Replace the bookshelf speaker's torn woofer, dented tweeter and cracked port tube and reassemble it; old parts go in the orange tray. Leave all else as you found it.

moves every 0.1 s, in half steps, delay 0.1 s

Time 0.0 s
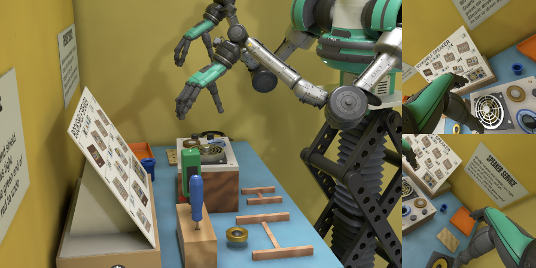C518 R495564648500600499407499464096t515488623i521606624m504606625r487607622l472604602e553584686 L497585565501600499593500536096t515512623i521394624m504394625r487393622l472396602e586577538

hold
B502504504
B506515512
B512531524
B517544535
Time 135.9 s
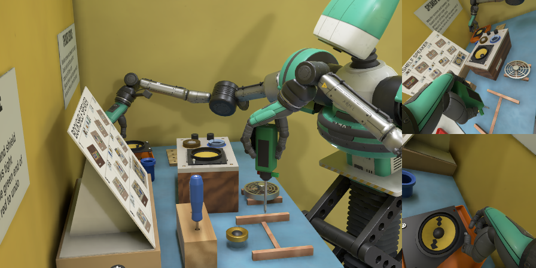C518 R422632644499600498433498426006t518531607i518563608m507543574r490540566l478539560e517596652 L536597516501600500588499452036t516479624i521428626m505429625r487432621l472434609e612588455

R499514501
R500514500
hold
hold
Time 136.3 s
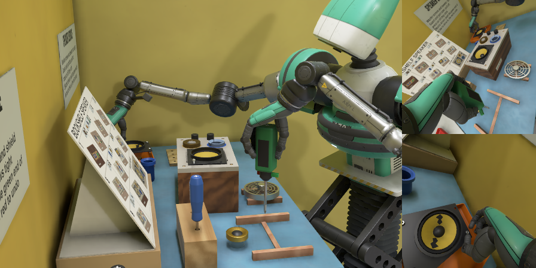C518 R421635644499600499433498426006t518531607i518563608m507543574r490540566l478539560e517597652 L536597516501600500588499452036t516479624i521428626m505429625r487432621l472434609e612588455

hold
Rt500503500i501497500
Rt500505500i501494500
Ri500499500
Ri500501499
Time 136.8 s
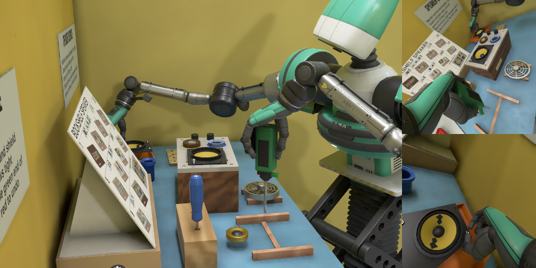C518 R421635644499600499433498426002t518535607i518560609m507543574r490540566l478539560e517597652 L536597516501600500588499452036t516479624i521428626m505429625r487432621l472434609e612588455

Rt500498499i500497498
Rt500500498i501494498m500500498r500500498l501500498
Rm500500497r500500497l501500497
Rt500502499m500500497r500500497
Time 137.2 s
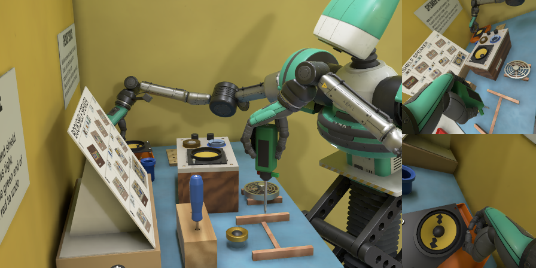C518 R422635645499600499433498426000t518535605i519557607m507543573r490540565l479539559e517597652 L536597516501600500588499452036t516479624i521428626m505429625r487432621l472434609e612588455

Rt500500501i500500501m500500502r500500502l500500501
Rt500499501
Rt500501500i500499500m500501501r500500501l500500501
Rt500503499i500497499m500500497r500500497l501500498 Lt500462486r501504499
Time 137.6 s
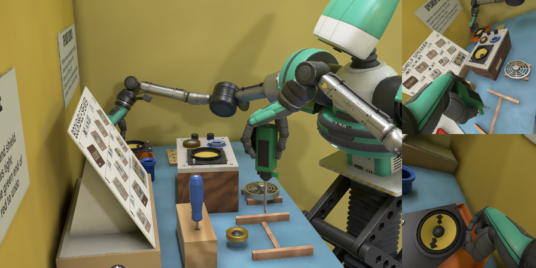C518 R422635644499600499433498426000t517535606i519556607m507543573r490540565l479539559e517597652 L536597516501600500588499452036t516479624i521428626m505429625r487432621l472434609e612588455

hold
Ri500497499m500500497r500500497l501500497
Rt501504499m500500497r500500497
Rm500500497l500500498
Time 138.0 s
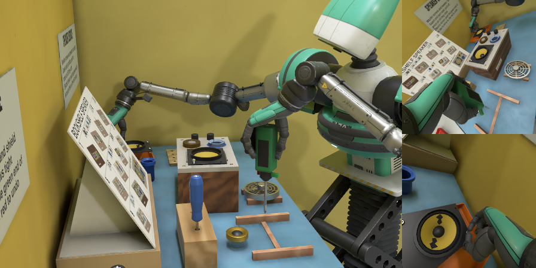C518 R422635644499600499433498426000t517536606i519555607m507543570r490540562l479539556e517597652 L536597516501600500588499452036t515479624i521428626m505428625r487432621l472434609e612588455

Rm500500497r500500497l500501498
R500498500m500500497r500501498l500501498
R500482500
R504462499i501496498m500501498r500501499l500501499
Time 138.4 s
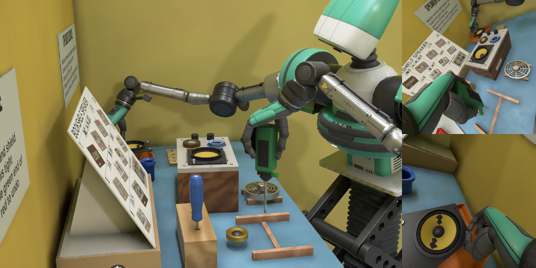C518 R421634644499600499433498426000t518536606i519555608m507543566r490541559l479540553e517596652 L536597516501600500588499452036t515479624i521428626m505428625r487432621l472434609e612588455

R520444486500492500500
R541440471500482500500
R563446455500474500500t500504498r499501499l500501499
R575456445500468500500
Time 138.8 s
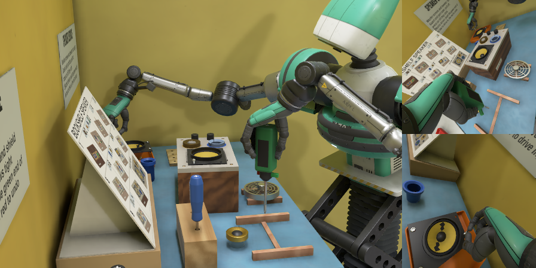C518 R429623639498600499441498419000t518536606i519555608m507544564r490541558l478541553e520598656 L536597516501600500588499452036t515479624i521428626m505428625r487432621l472434609e612588455

R584466437499462499500
R590470434499460499500
R591474433499460499500
R592478431499460499500
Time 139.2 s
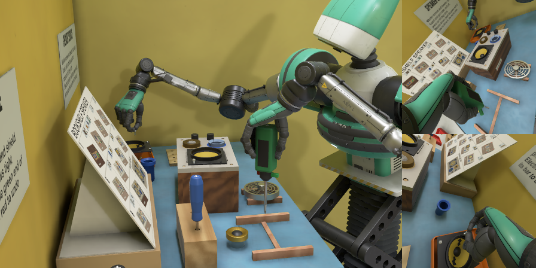C518 R446616626498600500464499407000t518536606i519555608m507544564r490542557l478542552e527603661 L536597516501600500588499452036t515479624i521428626m505428625r487432621l472434609e612588455

R592480431499460496500 L501498501499500501500
R594478433500460497500e517510511
R592478434499460499500e515496521 Lt502462486i499521494
R594480436499460499500e515482527
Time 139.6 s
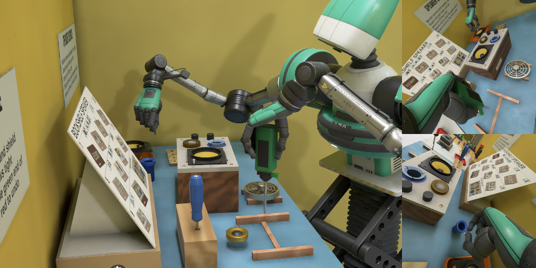C518 R462613614498600500487500401000t517536606i519555608m507544564r490542557l478542552e529606662 L536597516501600499588499452036t515479624i521428626m505428625r487432621l472434609e612588455

R594480433497458497500e508484517 L500496500
R594478433499458499500e501488507
R594480433499460499500e497480508
R592482431499460499500e493476507
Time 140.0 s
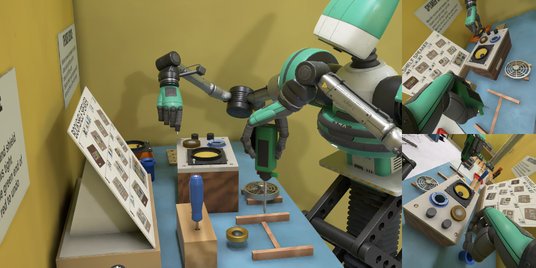C518 R483608599498600500520500402000t517536606i519555608m507544564r490542557l478542552e531602666 L536597516500600499588499452036t516479624i521428626m505428625r487432621l472434609e612588455

R594484433499460499500e487480498
R594490433499460499500
R588502436499462499500
R580514441497466497500
